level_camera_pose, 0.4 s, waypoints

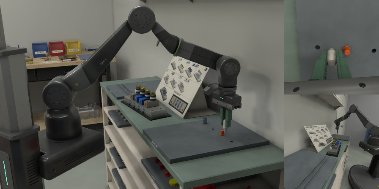R 313 463 1165, 0 100 0, -46 0 89, 16. Base. Camera 548, -1 28 96, 100 3 0
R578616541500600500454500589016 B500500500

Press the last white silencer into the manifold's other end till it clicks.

R557614573500600500454500589000
